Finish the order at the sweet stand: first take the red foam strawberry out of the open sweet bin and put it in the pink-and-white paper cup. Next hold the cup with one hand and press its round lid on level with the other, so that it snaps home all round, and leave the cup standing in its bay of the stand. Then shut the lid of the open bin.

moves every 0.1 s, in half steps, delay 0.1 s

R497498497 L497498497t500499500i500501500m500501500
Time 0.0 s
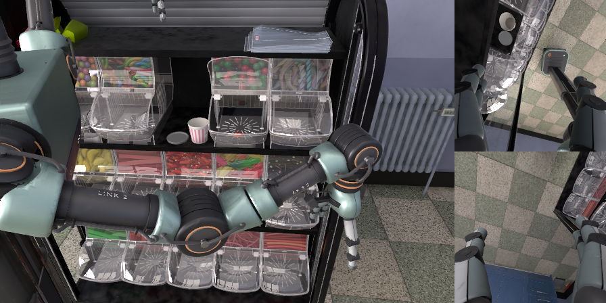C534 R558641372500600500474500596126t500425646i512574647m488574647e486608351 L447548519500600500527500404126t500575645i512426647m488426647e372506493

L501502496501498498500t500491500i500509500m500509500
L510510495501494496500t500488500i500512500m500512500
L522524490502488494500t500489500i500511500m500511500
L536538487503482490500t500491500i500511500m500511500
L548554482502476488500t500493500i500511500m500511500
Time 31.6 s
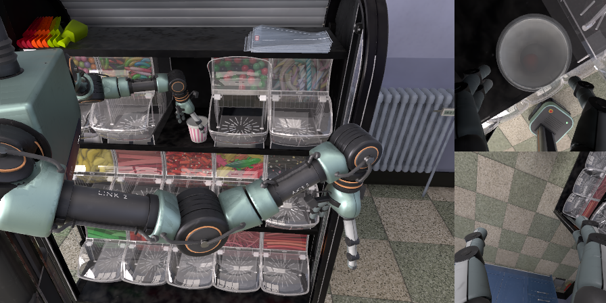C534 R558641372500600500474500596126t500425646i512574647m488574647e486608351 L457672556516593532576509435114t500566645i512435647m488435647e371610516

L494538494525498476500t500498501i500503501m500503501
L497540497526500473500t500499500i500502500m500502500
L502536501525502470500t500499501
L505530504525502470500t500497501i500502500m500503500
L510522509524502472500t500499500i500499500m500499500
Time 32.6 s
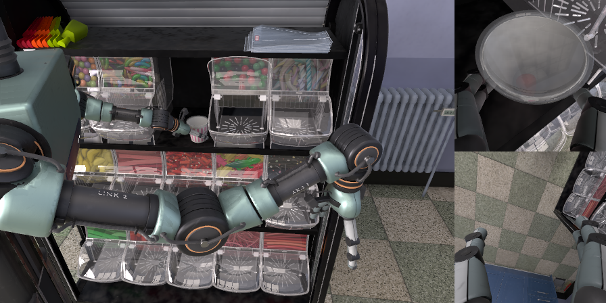C534 R558641372500600500474500596126t500425646i512574647m488574647e486608351 L462684561551560561577500436104t500560646i512440647m488440647e359621505

L503494503t500497500i500503500m500502500
L501498498501500498500t500500499i500501500
Lt500498500
L497496497t500496500i500503500m500504500
Lt500500501i500500499m500501500
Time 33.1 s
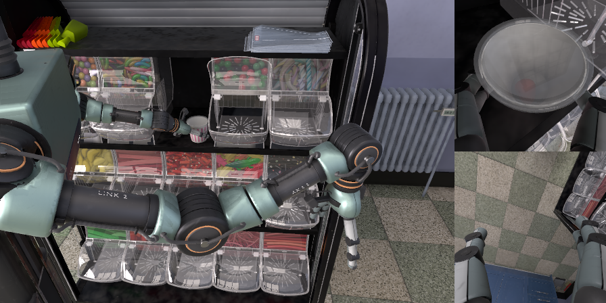C534 R558641372500600500473500596126t500425646i512574647m488574647e486608351 L463683562553558562576499435099t500558645i512441647m488442647e360622504

Lt500499500i500502500m500502500
Lt500492500i500509500m500509500
Lt500490500i500512500m500511500
Lt500491500i500511500m500511500
Lt500494500i500511500m500511500
Lt500496500i500505500m500504500
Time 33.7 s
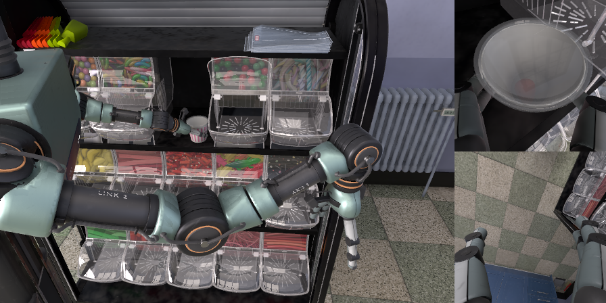C534 R558641372500600500474500596126t500425646i512574647m488574647e486608351 L462683562553558562576499435079t500548646i512453647m488453647e360621504

Lt500508500i500499500m500504500
Lt500502500i500501500m500501500
Lt500498500i500504500m500503500
Lt500489499i500510499m500508499
hold
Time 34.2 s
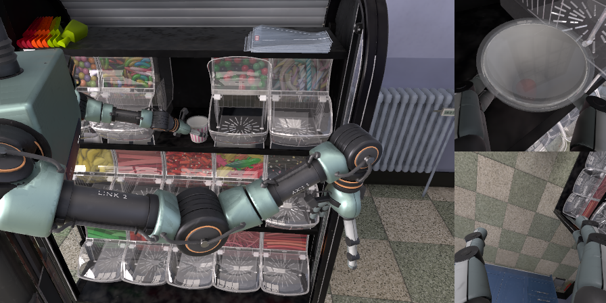C534 R558641372500600500474500596126t500425646i512574647m488574647e486608351 L462683562553558562576499435075t500550646i512456647m488459647e360621504

Lt500490499i500509499m500509499
Li500509500
Lt500491500
hold
hold
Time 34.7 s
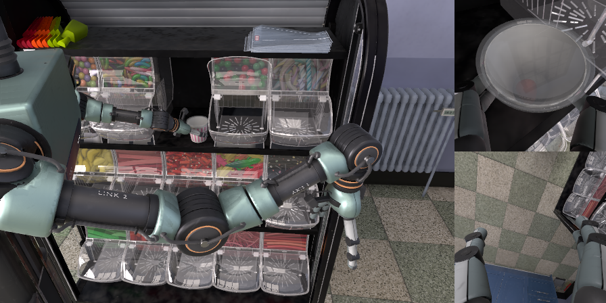C534 R558641372500600500474500596126t500425646i512574647m488574647e486608351 L462683562553558562576499435072t500548645i512458647m488461647e360621504

R498502499501504503500t500505500i500495500m500495500 L499494497
R497508503501508504500 L497488497
R495516509502514507500 L495484490
R492522516503520509500t500502500i500501500m500501500 L494482479500502500500
R489526520502526513500t500507502i500494501m500494501 L492482466502504501500
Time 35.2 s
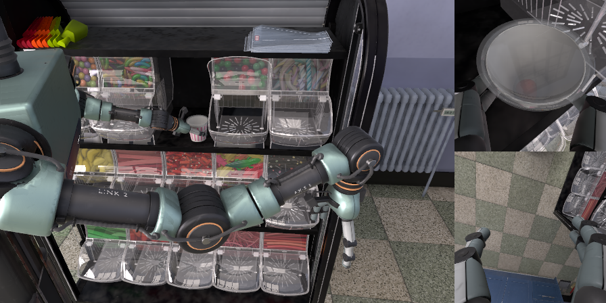C534 R558644374496600501481498598121t500430646i512569647m488569647e486607352 L462681561553558562576499435071t500548645i512459647m488461647e359620505

R486530523501532517500t500502500i500498500m500498500 L490484453502504501500
R482528522503532518500t500507502i500493502m500493502 L488486446500506500500
R479526520503532518500t500498499i500501499m500501499 L488488441500506500500
R473524518503532518500t500505501i500495501m500495501 L488492439500508500500
R470520520503532518500t500496499i500503499m500503499 L490494440500508500500
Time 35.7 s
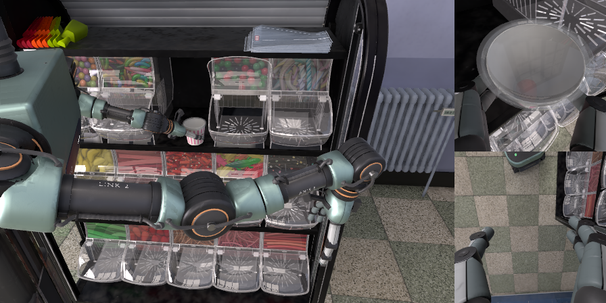C534 R553652381480598506511497599113t500435647i512565648m488565648e488601354 L460678548556558560573500432070t500547645i512459647m488461647e353615506

R468520519503530518500t500497499i500502499m500502499 L490496440500510500500
R469518517502530520500 L491500438500510500500
R465518518501532521500 L493504437500512500500
R465514516500530519500 L497504440500512500500
R465514516500530519500 L500504441501514498500
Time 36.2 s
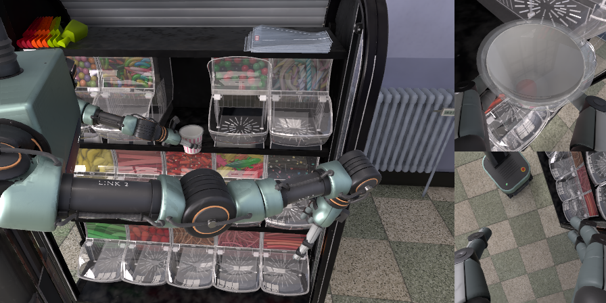C534 R544658387465592515542501591117t500432646i512566647m488566647e488601355 L458679530562558553565500424070t500547645i512459647m488461647e347618500

R465512516501530521500 L504504442499516497500
R465512516501528521500 L508504444500516500500
R466512514501528521500 L512502443500518500500
R466514514501528523500 L516500444500518500500
R468512515499528523500 L518498445500518500500
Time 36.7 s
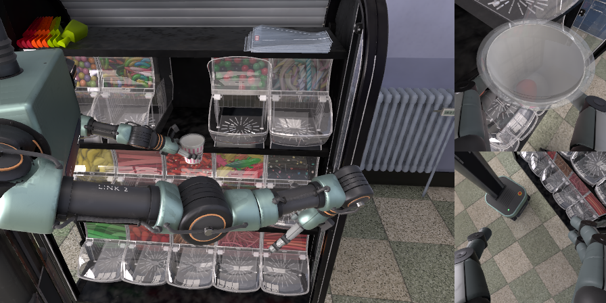C534 R536661392453585526562511577117t500432646i512566647m488566647e487604354 L461680516569557544554500416070t500547645i512459647m488461647e344624492

R468510515499528523500 L519496447498518499500
R468510515500528525500 L519496449500518500500
R468508515500526525500 L517496453500516500500
R468508515498526525500 L517496453500516500500
R470508515498526525500 L517496455500516500500
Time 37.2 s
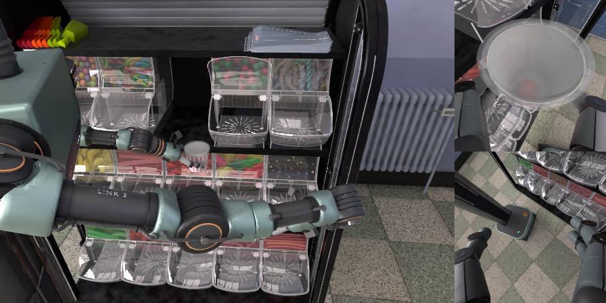C534 R527664398443572539576530557117t500432646i512566647m488566647e485609352 L467680501575558532539500408070t500547645i512459647m488461647e345632480

R470508513499526527500 L516496457500516500500
R470510513499526527500 L516496457498516499500
R472508514498524527500 L516494457498516499500
R474508517498524527500 L516494457500514500500
R474508517499524529500 L518496459500514500500
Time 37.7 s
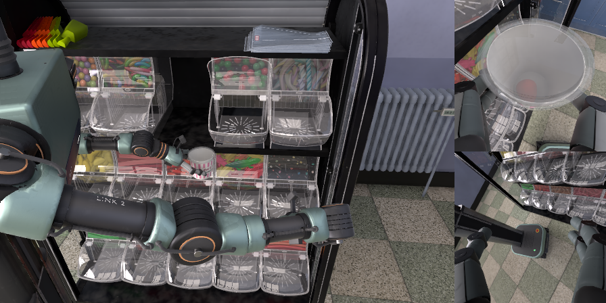C534 R521666402438559551578548540117t500432646i512566647m488566647e483614351 L472679491579558521526500404070t500547645i512459647m488461647e346636473

R475508513499524529500 L518496459500516500500
R477506513499522527500 L516496459500516500500
R476508515499522529500 L516496457500516500500
R476508515499522529500 L516496457500516500500
R477508513499522529500 L517496455500518500500
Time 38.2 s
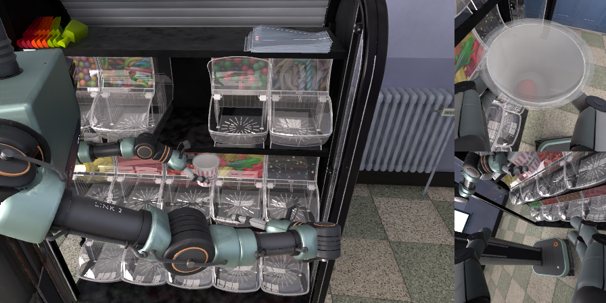C534 R514669407436541565567571521117t500432646i512566647m488566647e478620349 L478679478581558509511500401070t500547645i512459647m488461647e351642462

R479508512499520529500 L517496455500518500500
R481508513498520531500 L517496453500518500500
R480508515498520531500 L521496450500518500500
R482508515498520531500 L521496448500520500500
R482508515498520531500 L519496447500522500500
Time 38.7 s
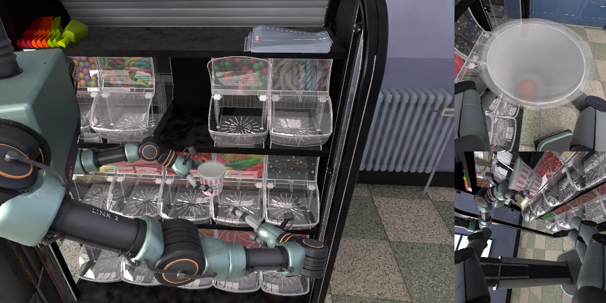C534 R510671411439526575549586510117t500432646i512566647m488566647e475625348 L483678467582558497496500400070t500547645i512459647m488461647e356646454

R482510515500520532500 L519496447498522499500
R482510515500518532500 L521498448498522499500
R485510514500518532500 L521498448500522500500
R487510515500518532500 L521498448500520500500
R486512517498516531500 L518498451500518500500
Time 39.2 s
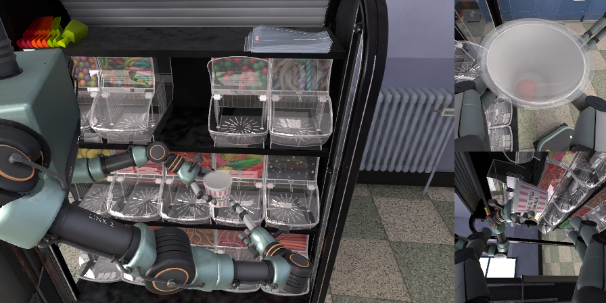C534 R507674416448510585522597502117t500432646i512566647m488566647e470630347 L489678452579558480476500403070t500547645i512459647m488461647e365649444

R485510520499514529500 L514498458500516500500
R483506526499512523500 L509496471500512500500
R481504534499510515500 L505498485500508500500
R476502542501506509500 L500498494
R474498548
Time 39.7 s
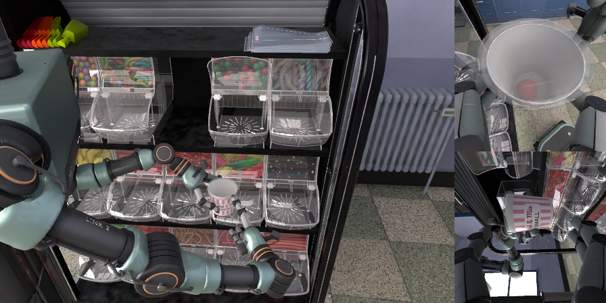C534 R503677423457500590501600500117t500432646i512566647m488566647e464634349 L493678444577558472465500406070t500547645i512459647m488461647e371649437

R473498550 L498498499
R475498551
R477498545
R480498536
R486498525
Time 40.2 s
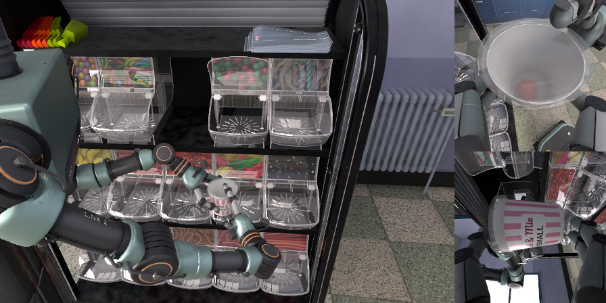C534 R497677436457500590500600501117t500432646i512566647m488566647e460635355 L493678444577558472465500406070t500547645i512459647m488461647e372649437

R491498516
R494496506
hold
hold
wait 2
L498500499
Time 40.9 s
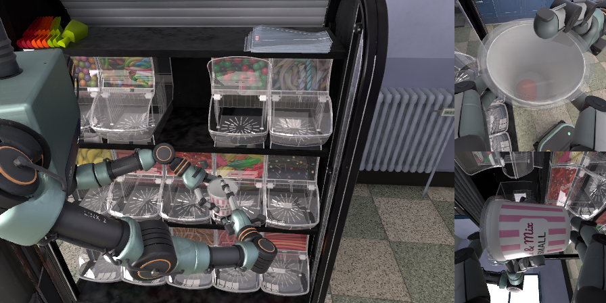C534 R495676439457500590500600501117t500432646i512566647m488566647e459635358 L493678444577558472465500406070t500547645i512459647m488461647e372649437

R497496497 L499500502
hold
L498498499
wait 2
Rt500509500i500492500m500492500
R498498499t500513500i500488500m500488500
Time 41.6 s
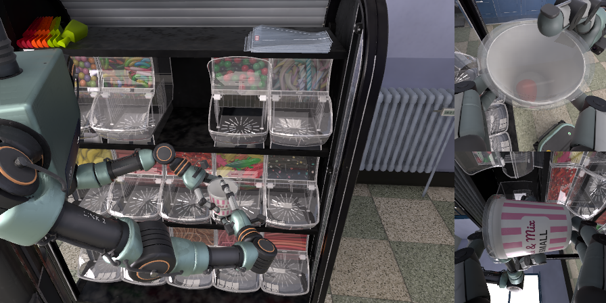C534 R495676439457500590500600501117t500432646i512566647m488566647e458635357 L493678444577558472465500406070t500547645i512459647m488461647e372649438

Ri500488500m500488500
Rt500507500i500489500m500489500
Rt500504500i500495500m500488500
Rt500496500i500498500m500498500
Rt500507502i500491501m500492501
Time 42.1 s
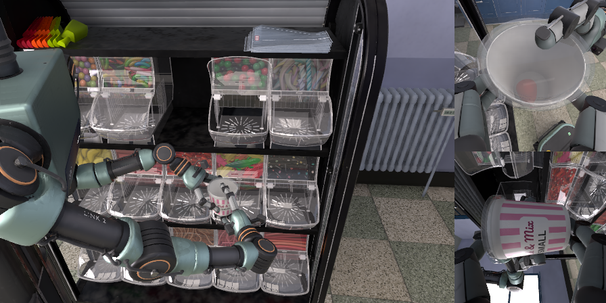C534 R495676439457500590500600501093t500443646i512554646m488553646e458635357 L493678444577558472465500406070t500547645i512459647m488461647e372649438

Rt500521502i500482501m500484501
Rt500530499i500475499m500475499
Rt500528499i500475499m500475499
Rt500532496i500470497m500470497
hold
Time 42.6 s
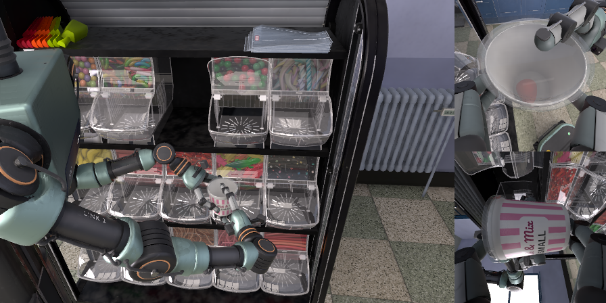C534 R495676439457500590500600501090t500445647i512553647m488553647e458635357 L493678444577558472465500406071t500548645i512459647m488461647e372649438

Rt500530497
hold
hold
Rt500531497
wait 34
R498498499
hold
R499500502
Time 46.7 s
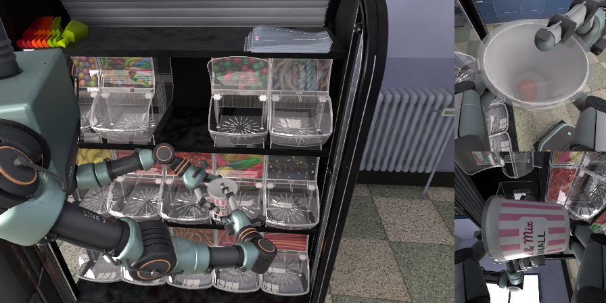C534 R495677439457500590500600500089t500445646i512552647m488552647e458635357 L493678444577558472465500406074t500549645i512457647m488460647e372649437

R501500503
Ri500472498m500472498
R500500500
R500500500t500532498
hold
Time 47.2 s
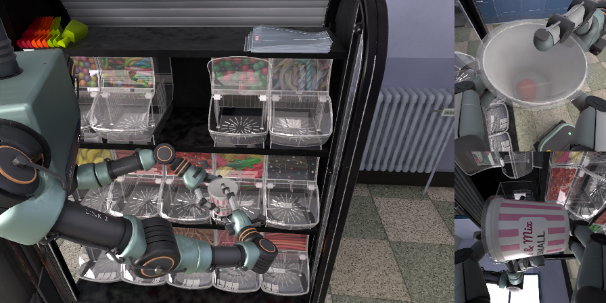C534 R495677440457500590500600501089t500445646i512551647m488551647e460634358 L493679444577558472465500406074t500549645i512457647m488459647e372650438

hold
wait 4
R500500500
hold
hold
hold
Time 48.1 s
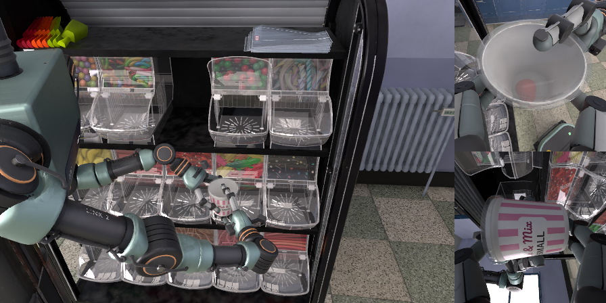C534 R496677440457499590500600501089t500445646i512551647m488551647e461633358 L493679444577558472466500406074t500548646i512456647m488459647e372650438

R498498499
Rt500516501i500486500m500486500
Rt500499500i500499500m500499500
Rt500499500i500501500m500501500
Rt500498500i500503500m500503500
Rt500498500i500504500m500504500
